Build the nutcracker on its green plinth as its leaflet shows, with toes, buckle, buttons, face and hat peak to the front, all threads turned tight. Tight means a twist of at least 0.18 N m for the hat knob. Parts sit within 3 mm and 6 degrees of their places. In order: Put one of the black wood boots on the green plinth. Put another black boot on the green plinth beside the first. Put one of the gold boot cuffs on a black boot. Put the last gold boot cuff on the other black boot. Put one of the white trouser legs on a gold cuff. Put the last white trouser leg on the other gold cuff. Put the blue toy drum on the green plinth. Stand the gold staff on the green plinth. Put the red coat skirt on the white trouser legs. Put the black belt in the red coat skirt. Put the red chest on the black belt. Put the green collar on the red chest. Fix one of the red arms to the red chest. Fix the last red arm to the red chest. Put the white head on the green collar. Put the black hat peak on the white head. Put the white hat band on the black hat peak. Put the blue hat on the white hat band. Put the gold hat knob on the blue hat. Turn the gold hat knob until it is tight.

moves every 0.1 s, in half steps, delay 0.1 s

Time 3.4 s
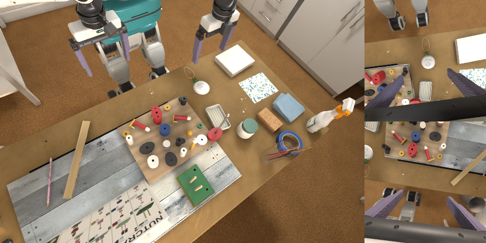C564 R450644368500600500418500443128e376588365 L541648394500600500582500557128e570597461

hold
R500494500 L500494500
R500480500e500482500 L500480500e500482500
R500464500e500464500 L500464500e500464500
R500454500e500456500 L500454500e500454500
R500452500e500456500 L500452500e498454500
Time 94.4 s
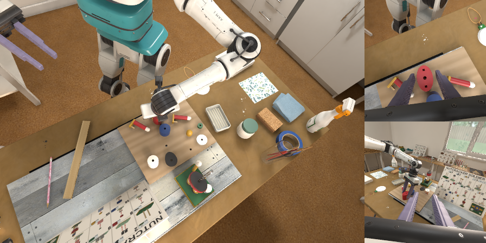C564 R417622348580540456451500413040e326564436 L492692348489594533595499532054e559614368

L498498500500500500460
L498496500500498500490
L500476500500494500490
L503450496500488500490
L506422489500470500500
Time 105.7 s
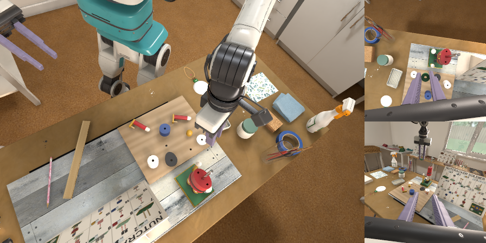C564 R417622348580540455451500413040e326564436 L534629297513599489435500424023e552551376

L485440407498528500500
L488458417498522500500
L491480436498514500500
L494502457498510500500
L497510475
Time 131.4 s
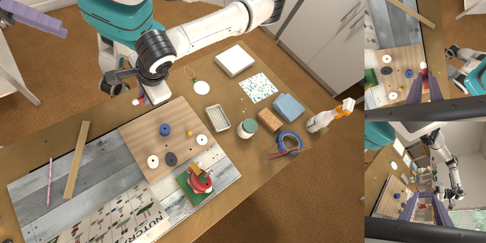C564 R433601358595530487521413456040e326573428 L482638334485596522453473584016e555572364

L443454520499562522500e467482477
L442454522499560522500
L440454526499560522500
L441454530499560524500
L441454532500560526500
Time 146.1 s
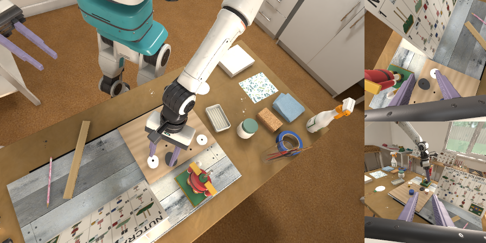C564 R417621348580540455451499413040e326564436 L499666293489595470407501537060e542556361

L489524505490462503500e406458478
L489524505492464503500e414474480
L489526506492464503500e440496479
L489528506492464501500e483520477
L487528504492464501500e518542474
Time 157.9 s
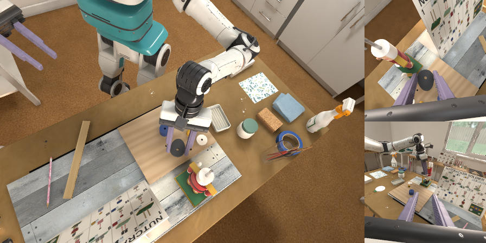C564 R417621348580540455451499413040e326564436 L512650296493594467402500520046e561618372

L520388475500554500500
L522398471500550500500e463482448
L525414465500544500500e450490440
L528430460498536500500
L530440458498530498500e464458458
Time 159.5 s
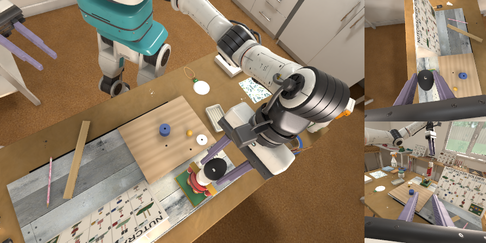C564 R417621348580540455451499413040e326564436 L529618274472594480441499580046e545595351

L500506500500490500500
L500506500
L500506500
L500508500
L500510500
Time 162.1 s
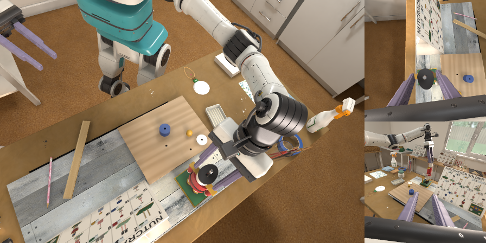C564 R417622348580540455451499413040e326564436 L530635275474594478435499576062e553603358

L552508576500516500500
L541532591500522500500
L527554595500526502503e564398616
L513572595502530502500
L505586590502532502500
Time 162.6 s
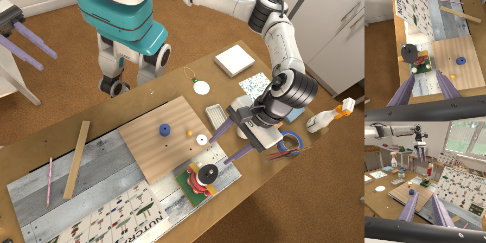C564 R417621348580540455451499413040e326564436 L541641295472594482448501585062e570588381

L500598583502534500500
L497602574500534502500
L495608564500532502500
L494610554500528500500
L495600538500524500500
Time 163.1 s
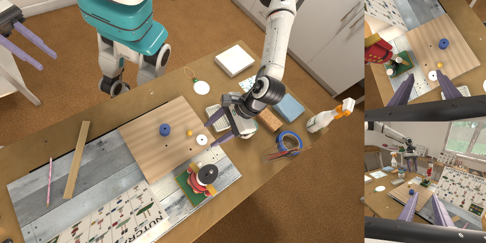C564 R417621348580540455451499413040e326564436 L541667316467594491476501597065e572578392

L495586523500518500500
L498564512500510498500
L499544506500506498500
L500522502
hold
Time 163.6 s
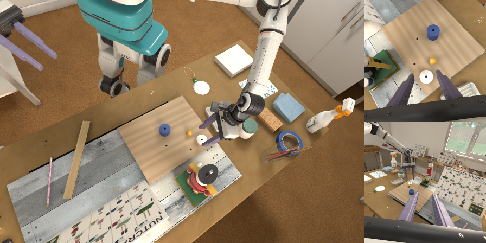C564 R417621348580540455451499413040e326564436 L540688323466594496491501600065e572584388

L500500500500500500500
L500500500
hold
L500502500
L500518500
L500536500502498500500
L500542500
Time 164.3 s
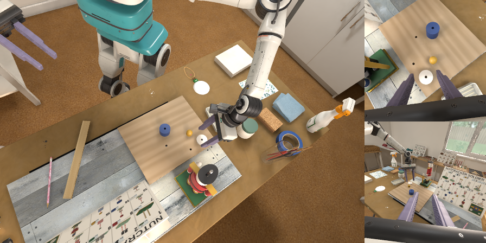C564 R417621348580540455451499413040e326564436 L540691323466594497491500600065e572585387

L500536500502500500460
L502520500500500500460
L500506500500500500460
L500500500
hold
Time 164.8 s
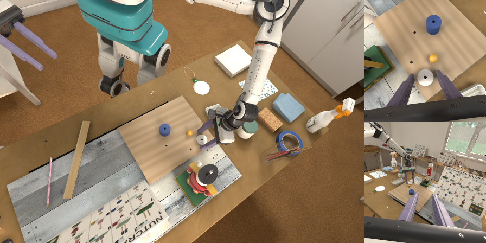C564 R417621348580540455451499413040e326564436 L540698323466594498491499600061e571588383

L500500500500500500460
L500498500500500500490
L500480498500498500490
L499456496500496500490
L496426487500490500500
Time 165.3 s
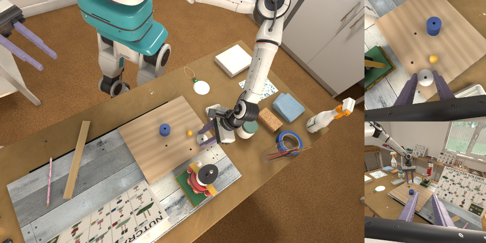C564 R417621348580540455451499413040e326564436 L540695322466594497490499599046e571588384

L495404477500484500500
L493392465500480500500
L490388456500476500500e504486517
L487388450500472500500
L488390446500468502500
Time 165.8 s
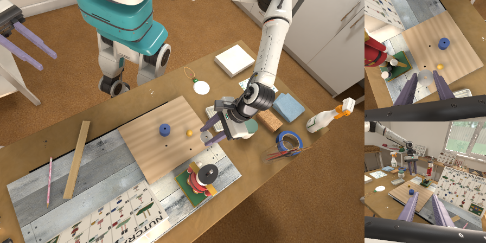C564 R417621348580540455451499413040e326564436 L538667314468594491472500596046e572581390

L486392443500466502500
L484392441500466500500
L485394437500466500500
L485396433500468500500
L486402431500470500500
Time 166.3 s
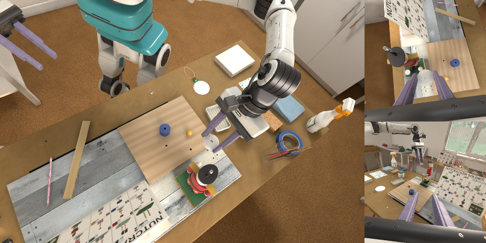C564 R417621348580540455451499413040e326564436 L534637298472594481443499582046e571584385

L486408431498470500500
L486418431500472500500
L481428433500478498500
L480454441499484496500e436476436
L485486449499488496500e464476469
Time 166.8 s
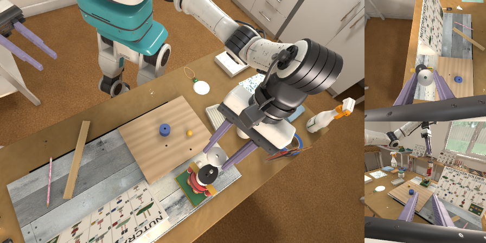C564 R417621348580540455451499413040e326564436 L530615280476594475425498566046e552600357

L493512465498492500500e491486491
L497526481498494500500
L501520494
L498508498
hold
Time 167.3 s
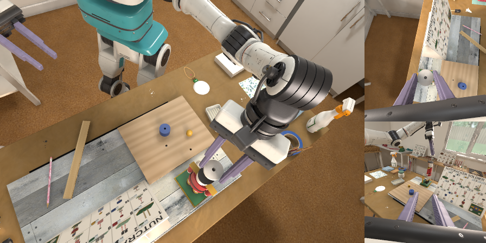C564 R417621348580540455451499413040e326564436 L529618274479594473421500561046e549597354

hold
L500504500
L500508500
L500510500
L500512500
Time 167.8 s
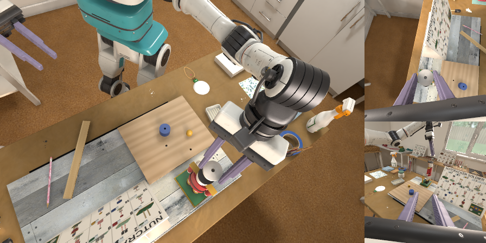C564 R417621348580540455451499413040e326564436 L529619274479594473421500562046e549597354

L500512500
L500512500
L500522500
L500534500
L500544500
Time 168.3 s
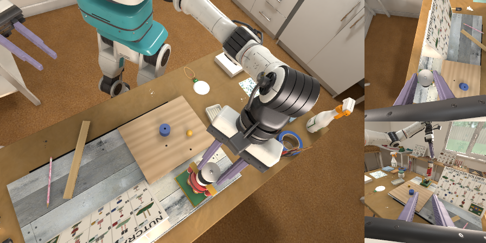C564 R417621348580540455451499413040e326564436 L529624274479594473421500562046e551599355

L500546500
L500536500
L500524500
L502512500
hold
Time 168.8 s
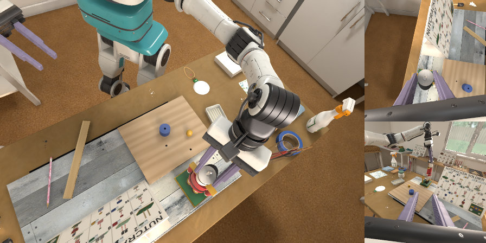C564 R417621348580540455451499413040e326564436 L529633274479594473421500562046e554602359

hold
hold
L500502500500500500515
hold
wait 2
L505490507
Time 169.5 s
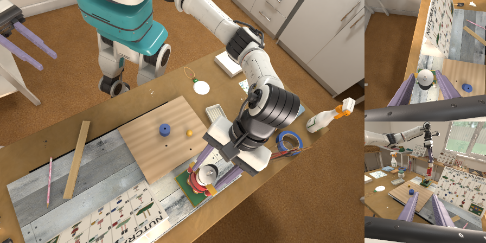C564 R417621348580540455451499413040e326564436 L529634274478594473421499562061e554602359

L514474518
L519470537498504502500
L514478557495508503500
L500500571493516505500
L476528583491524509500
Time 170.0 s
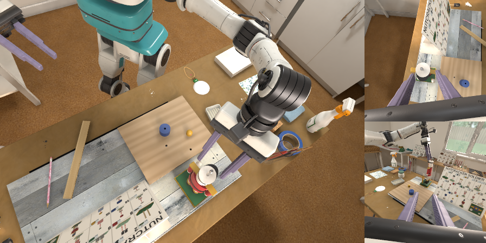C564 R417621348580540455451499413040e326564436 L532629281477593472423500564061e561599366

L457554591490530511500
L449570590492534515500e530418601
L447580585491536519503e517460575
L446586579489540521500
L445590575489540521500
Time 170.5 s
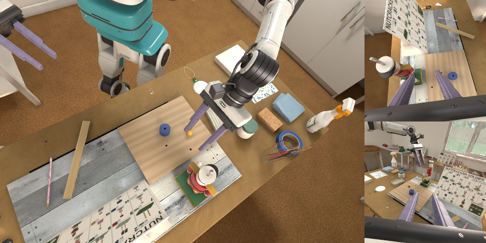C564 R417621348580540455451499413040e326564436 L521643304460587472443500582061e573579394

L443592571491540521500
L446592569493538519500
L446594565495536518500
L454592556498532516500
L463584543498524512500
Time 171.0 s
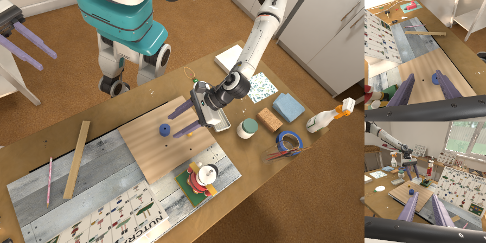C564 R417621348580540455451499413040e326564436 L506668323437576484476500597064e574583396

L473570531499518508500
L485550518497512504500
L493532509500506502500
hold
hold
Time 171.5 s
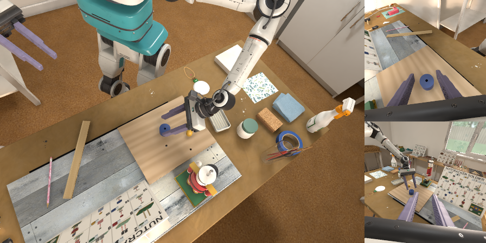C564 R417621348580540455451499413040e326564436 L500685331430571493491500600064e573590388

hold
hold
L502522500
L502542500
L500546500
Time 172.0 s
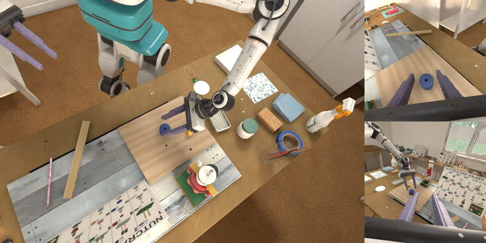C564 R417621348580540455451499413040e326564436 L500687331430571494491500600064e572591387

L500536500500500500460
L500520500500500500460
L502506500500500500460
hold
L500500500500500500460
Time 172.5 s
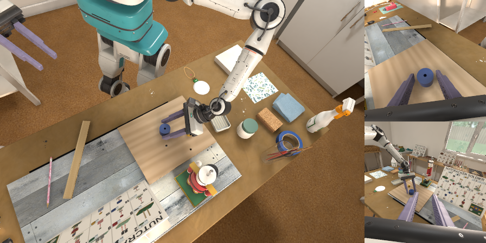C564 R417621348580540455451499413040e326564436 L500695331430571494491500600053e571594383

L500500500500500500490
L500496500500500500490
L500476500500500500490
L501450496
L509420481500496500500
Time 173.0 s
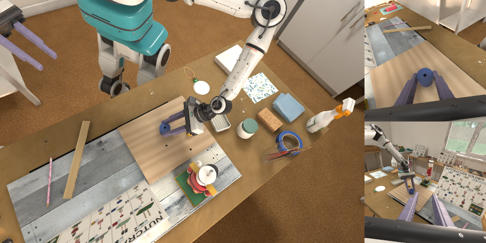C564 R417621348580540455451499413040e326564436 L500691331430571494491500600045e571593384

L515398466500494500500
L523388455500492502500
L526386447500492502500e508486529
L529388440500490500500e504496515
L529390438500490500500e501500504
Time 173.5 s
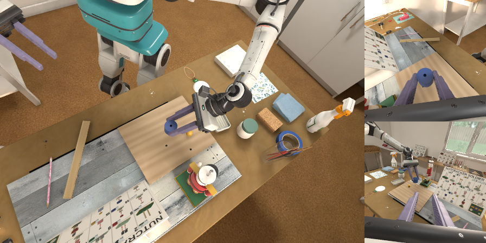C564 R417621348580540455451499413040e326564436 L506663320430571489484500599045e574586393

L531392436500488502500
L532394432500488502500
L535398428500488500500
L535398426500488500500
L535402424500488500500
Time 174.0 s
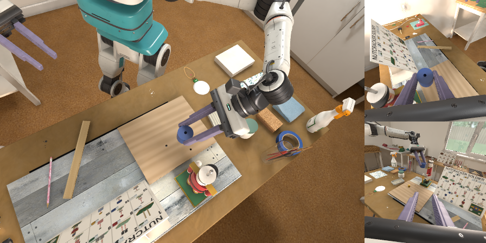C564 R417621348580540455451499413040e326564436 L515634301432571482474500596045e573587389

L538406421498490500500
L538416419498490500500
L538432421498490500500
L532462430
L524492445500496498500
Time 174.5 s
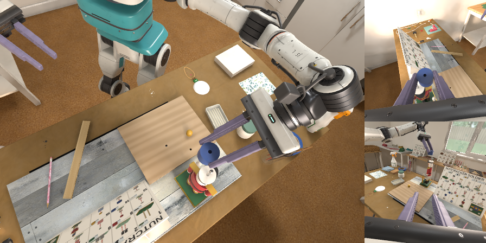C564 R417621348580540455451499413040e326564436 L526611281433570476465500594045e562594368

L515516466500496498500
L509528483
L505522493
hold
hold
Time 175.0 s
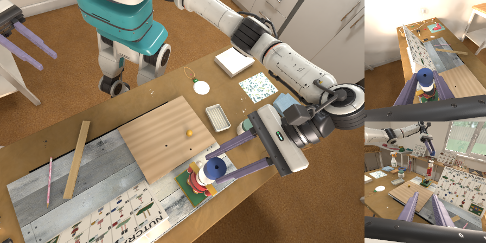C564 R417621348580540455451499413040e326564436 L529615275434571475464499593045e555594359

hold
L500504498
L500508498
L500510500
L500510500
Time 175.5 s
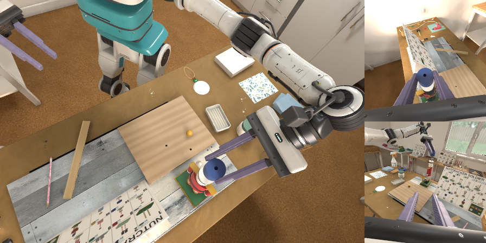C564 R417621348580540455451499413040e326564436 L529616274434571475464500593045e555595359

L500510500
L500512500
L500520500
L502530500
L502536500
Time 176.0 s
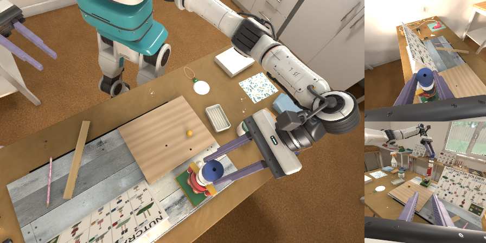C564 R417621348580540455451499413040e326564436 L529620274434571475464500593045e556596361

L500538500
L500530500
L500520500
L500510500
hold
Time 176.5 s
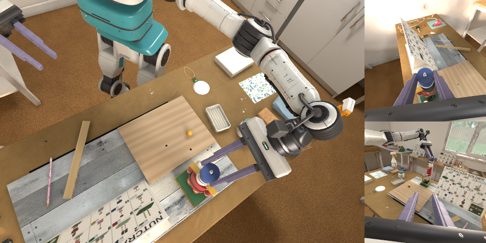C564 R417621348580540455451499413040e326564436 L529628274434571474464500593045e558598363

hold
L500502500500500500515
hold
hold
hold
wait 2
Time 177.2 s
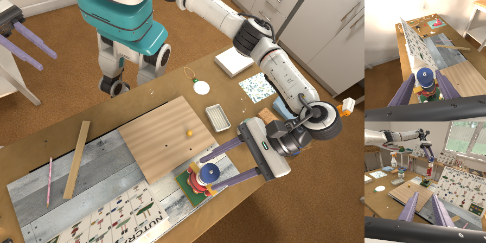C564 R417621348580540455451499413040e326564436 L529628274434571474464500593060e558598363

L504498503
L519492507
L540490516500496498500
L552498534503486494500
L549512550504476488500
L534530561508466485500e566444617
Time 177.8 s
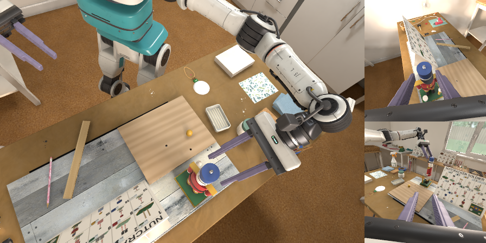C564 R417622348580540455451499413040e326564436 L536627278437572472459500591060e563596368

L513546566510460483500
L502560569514456484500
L496568570519452482500
L490570567521448483494
L485568564523446483500
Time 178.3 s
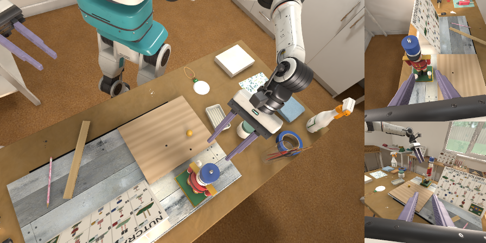C564 R417621348580540455451499413040e326564436 L540641296463584461428500569060e574580396

L483568562524444485500e490464501
L482570558526444488500
L482570556527444492500
L480572556529444496494
L478576557529444498500
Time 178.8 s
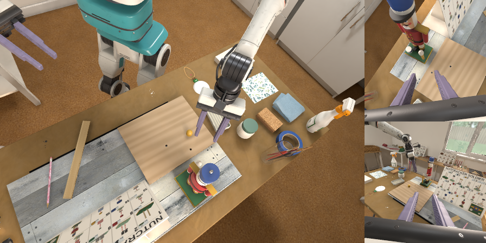C564 R417621348580540455451499413040e326564436 L536660312493596471403500524054e571571396

L475584559528444500496
L476586555526448502500
L481580546522456503500
L485568532516468502500
L491550519510480503500
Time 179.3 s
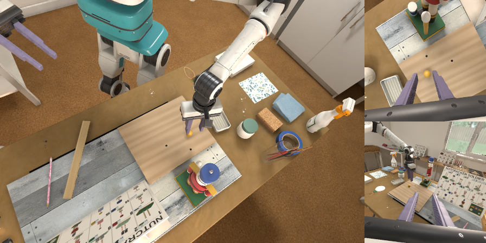C564 R417621348580540455451499413040e326564436 L530682327501600495403500476044e570581384

L495532509506488503500
hold
hold
hold
L500500500
